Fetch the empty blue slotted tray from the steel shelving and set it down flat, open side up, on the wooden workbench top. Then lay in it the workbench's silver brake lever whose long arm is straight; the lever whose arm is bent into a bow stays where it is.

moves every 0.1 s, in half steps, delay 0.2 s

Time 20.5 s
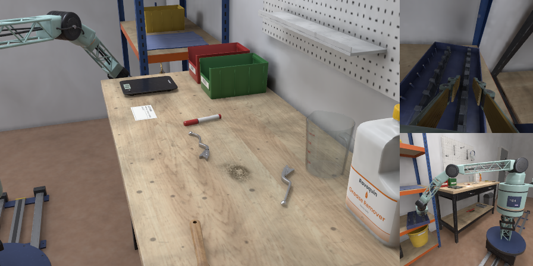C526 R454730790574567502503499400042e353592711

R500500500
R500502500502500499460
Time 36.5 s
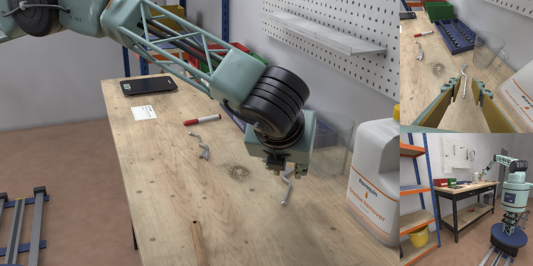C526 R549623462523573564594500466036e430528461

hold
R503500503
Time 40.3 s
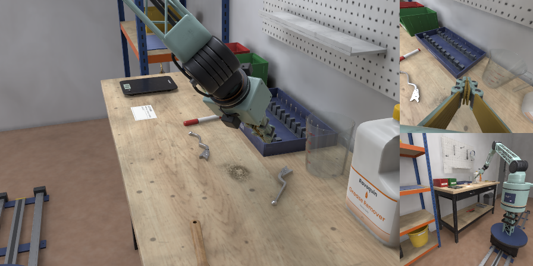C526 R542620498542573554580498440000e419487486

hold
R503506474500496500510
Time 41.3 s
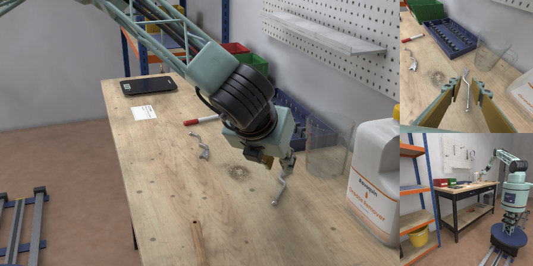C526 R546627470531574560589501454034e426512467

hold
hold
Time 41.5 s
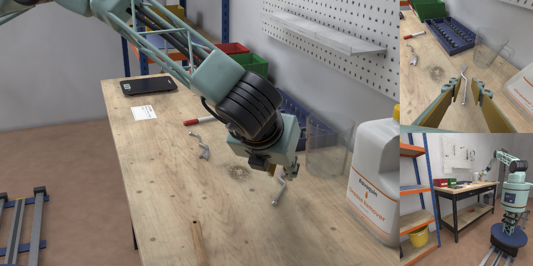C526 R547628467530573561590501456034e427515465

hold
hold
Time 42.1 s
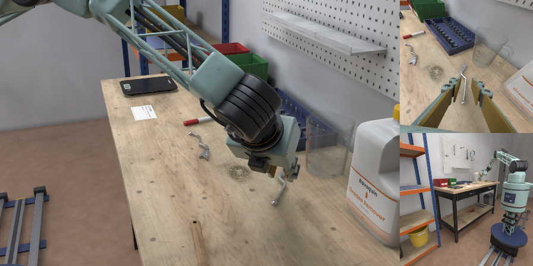C526 R547628466531573561589500455034e427515465

hold
R505516512
R509532521
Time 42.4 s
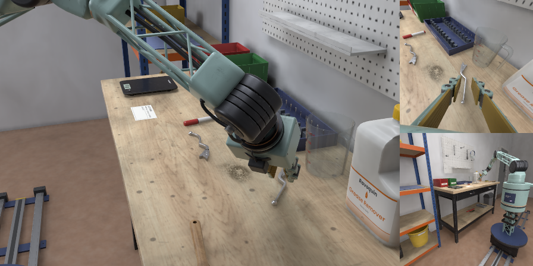C526 R547628466531573561589500455034e427515465

R510544524
R507542519
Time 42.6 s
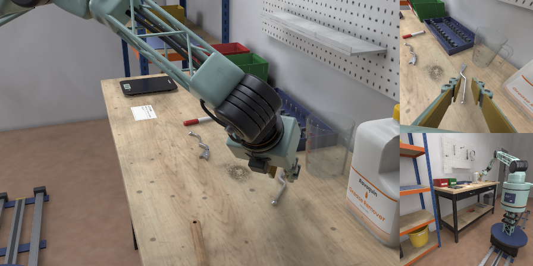C526 R548631469531573561589500455034e428517465

R507536512
R504526507
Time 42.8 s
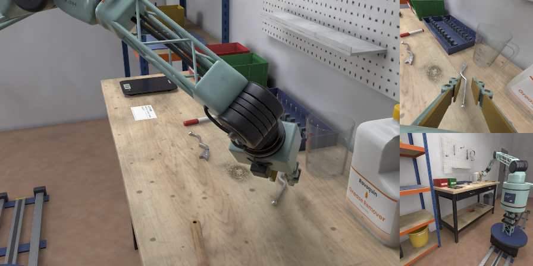C526 R549636471530573561589500455034e430519466

R501512502
hold
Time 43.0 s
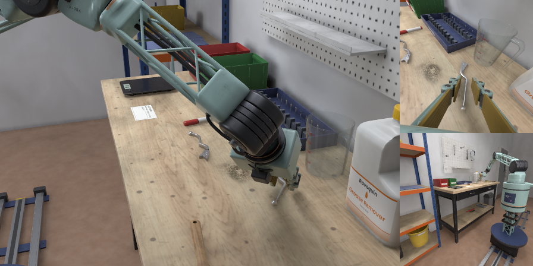C526 R549639472530573561589500455034e430521466

hold
R500500500500500500466
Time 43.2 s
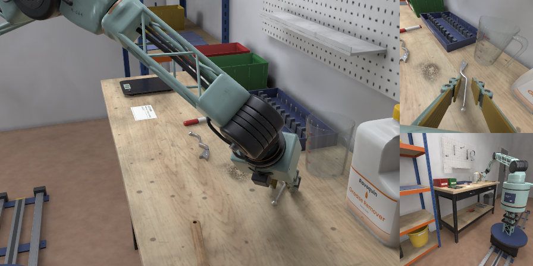C526 R549640472531573561589500455034e430521466

hold
R500500500
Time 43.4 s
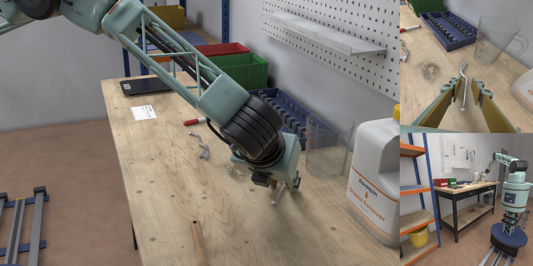C526 R549640472531573561589500455034e430521466

hold
hold
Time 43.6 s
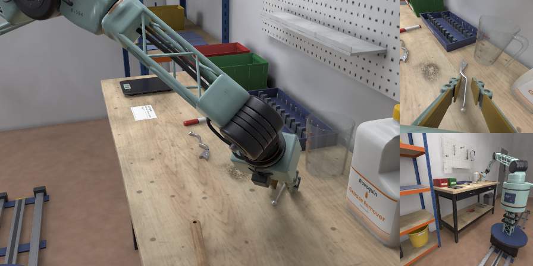C526 R549640472531573561589500455021e431521466

hold
hold
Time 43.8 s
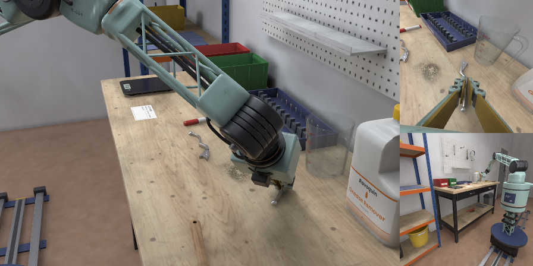C526 R549639472531573561589500455005e430521466

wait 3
R498472501
R493444504500502500500
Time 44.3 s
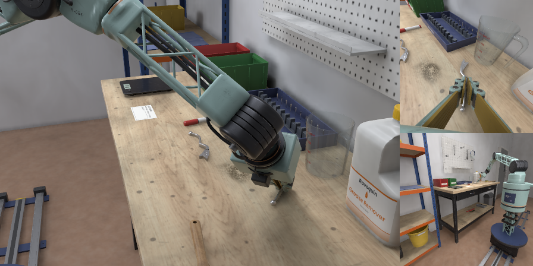C526 R549639472531573561589500455005e430521466

R485424517498504499500
R482426534499508502500
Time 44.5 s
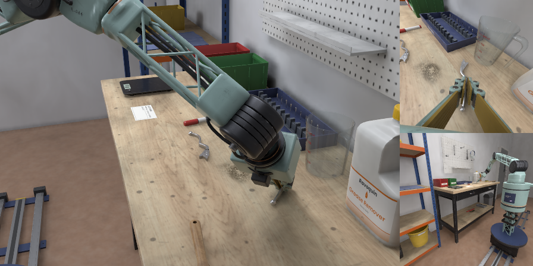C526 R549636472531573561589500455005e429517467

R479444565499514502500
R475462587499520502500
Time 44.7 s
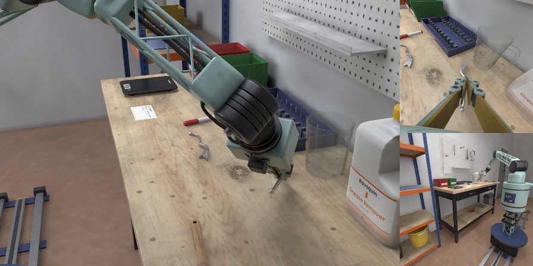C526 R547628474533573560588499452005e425507470

R472482604499524502500
R472488606499526504500
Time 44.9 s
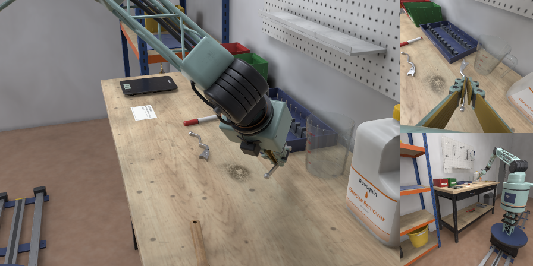C526 R545622482537572558585499447005e422496477

R480494609499528504500
R485496610499530504500
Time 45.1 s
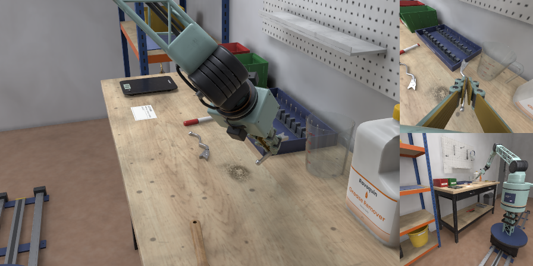C526 R541621496545572553577499436005e418486485

R498498603499532502500
R510498596499534502500
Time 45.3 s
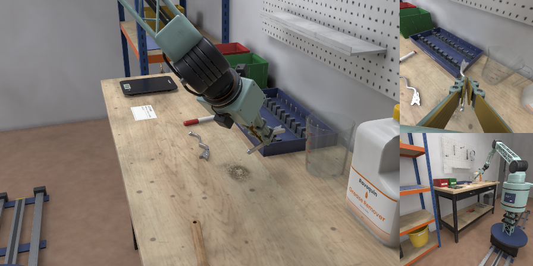C526 R540621505549572549571499429005e416478494

R525502586499536502500
R534504578499536502500
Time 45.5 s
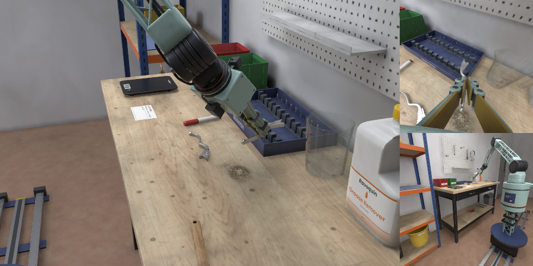C526 R541620518556572540559500419005e415474504

R544506566500538500500
R550506560498538499500
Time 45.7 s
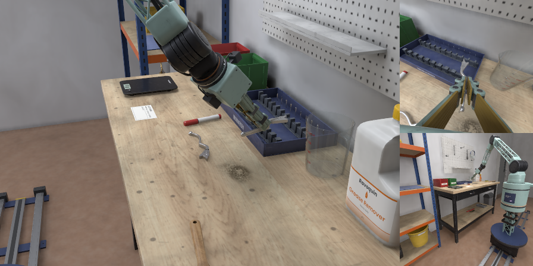C526 R543621524559573535550501413005e415472513

R554506551498536499500
R553506542498534499500
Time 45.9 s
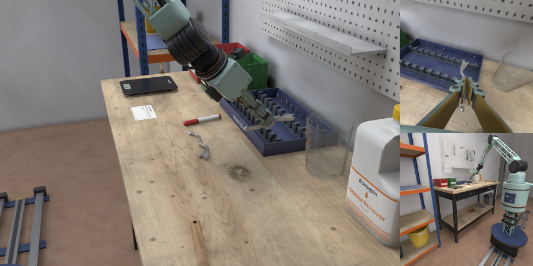C526 R548622531563573526538501407005e417473521

R543504531499526498500
R534500520499516498500
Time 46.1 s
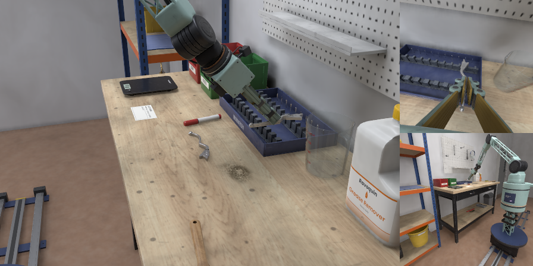C526 R555623538565574516523501403005e419474528

R521496508499508498500
hold
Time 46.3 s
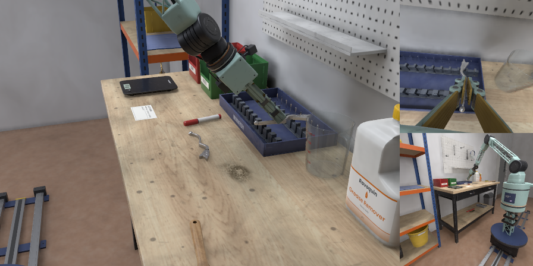C526 R557624540566574512517501401005e420476532

hold
R502498499
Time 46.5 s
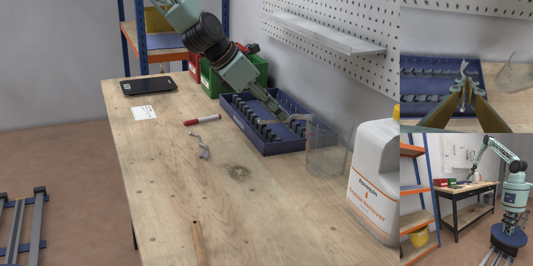C526 R559624540567574510515500401005e420476533

R502502501
R504516499501498498500
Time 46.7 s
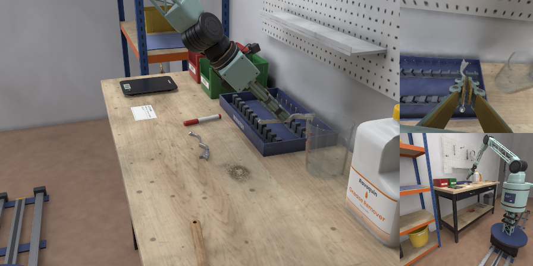C526 R559623540567573510515500401005e420476533

R507532498
R507534498
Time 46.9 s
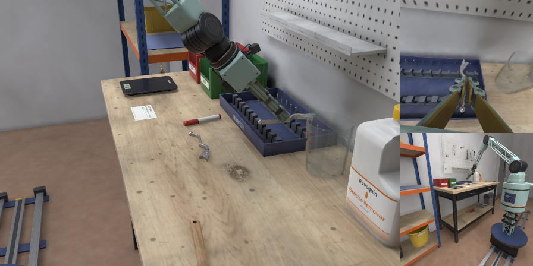C526 R559624540567573510515500401005e421477533

R502528499500498500500
R500520500
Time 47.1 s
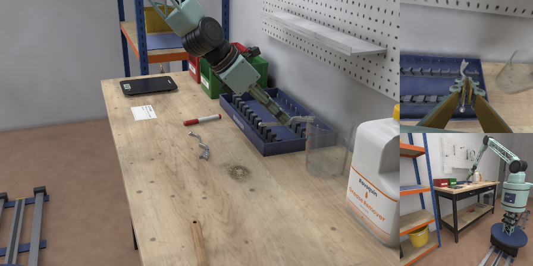C526 R560629540567573511516500401005e423480532

R500518500
R500510500
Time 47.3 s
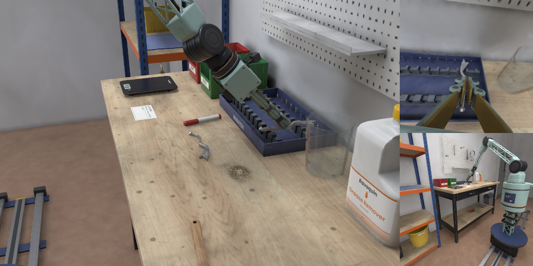C526 R560630540567573511517500401005e424481532

hold
hold
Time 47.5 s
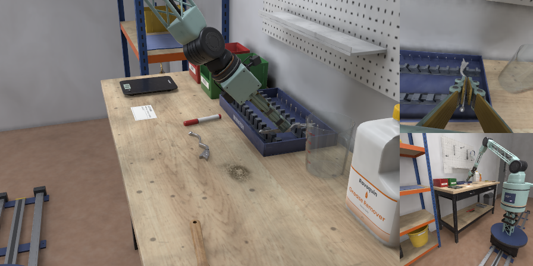C526 R560632540567573511517500401005e425482532

R500502500500500500520
hold
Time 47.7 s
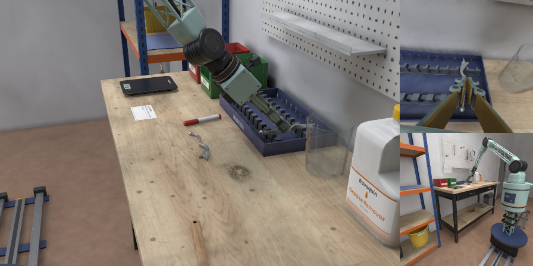C526 R560632540567573511517500401005e425482532

hold
hold
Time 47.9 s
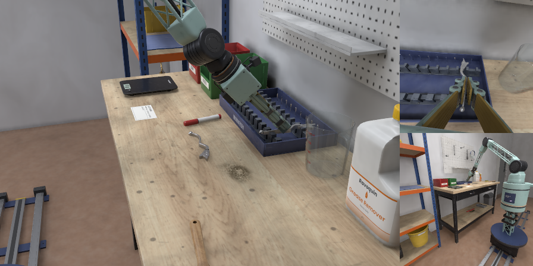C526 R560632540567573511517500401011e425482532

hold
hold
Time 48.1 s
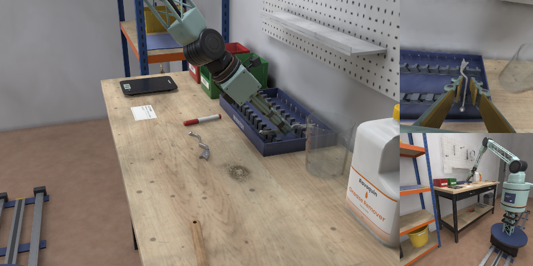C526 R560632540567573511517500401026e425482532

R496486499
R488462497
R473436494500500500509
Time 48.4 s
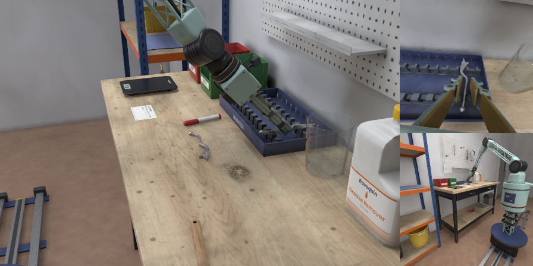C526 R560632540567573511517500401026e424481532

R454422493
R438422491499500502520
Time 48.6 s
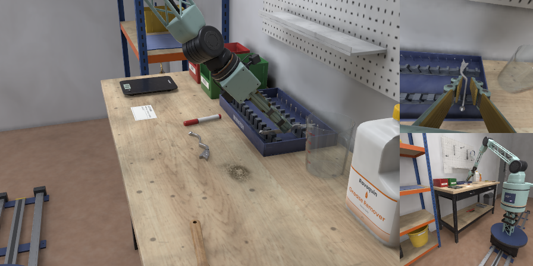C526 R557625539568573511517500401026e420476532

R426426489
R422436488501500502513
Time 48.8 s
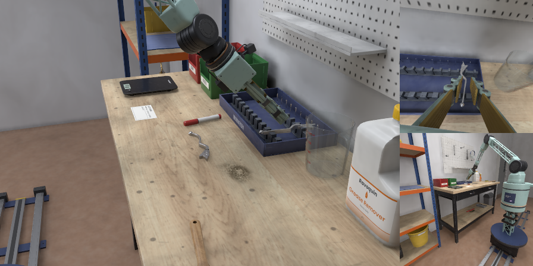C526 R551616538568573511516500401043e413468531

R424442491
R436454492499500502505
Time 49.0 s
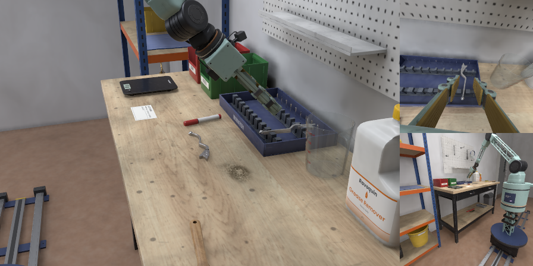C526 R543608537568572511516500401055e406460530

R451466497
R471484500
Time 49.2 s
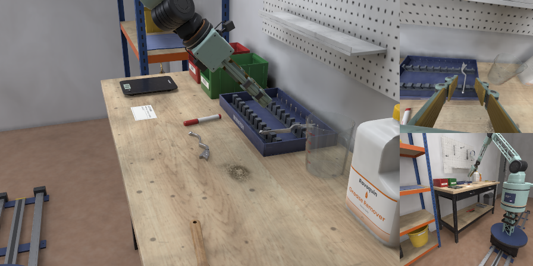C526 R537602536568572511516500401060e399454530

R487496501
hold
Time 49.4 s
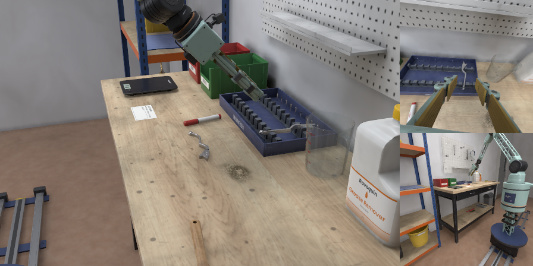C526 R533599535568572511516500401060e396452530

R498504501
hold
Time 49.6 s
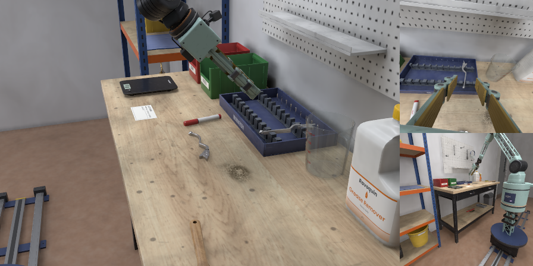C526 R533600535568573511516500401060e395451530

hold
hold
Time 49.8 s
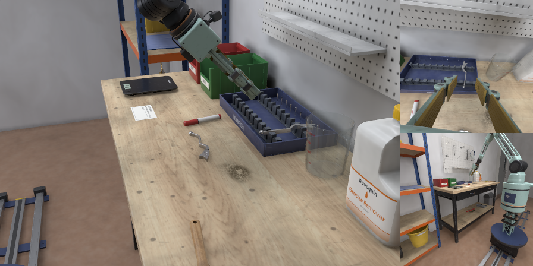C526 R533600536568573511516500401060e395451530

hold
hold
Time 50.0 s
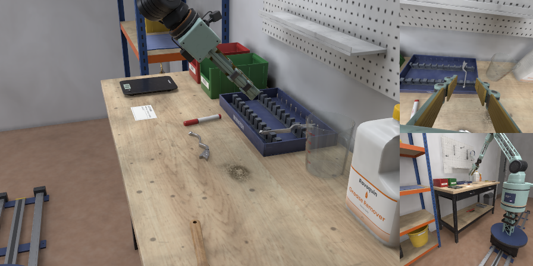C526 R533600536568573511516500401060e395451530

hold
hold
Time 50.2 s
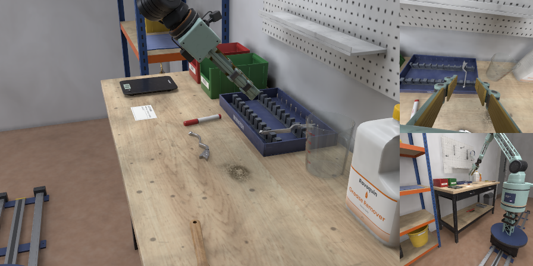C526 R533600536568573511516500401060e395451530

hold
hold
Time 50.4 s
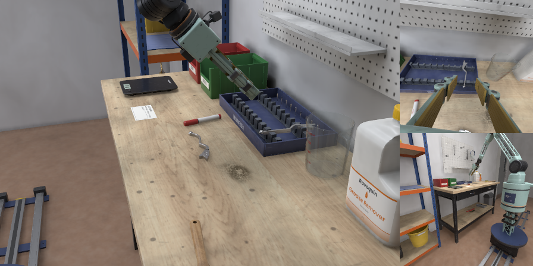C526 R533600536568573511516500401060e395451530

hold
hold
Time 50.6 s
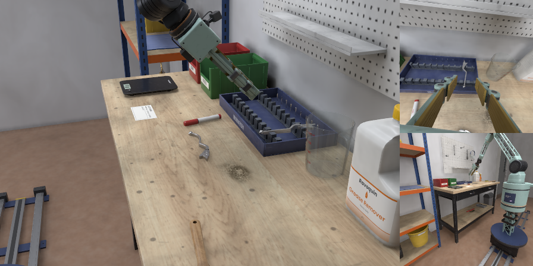C526 R533600536568573511516500401060e395451530

done
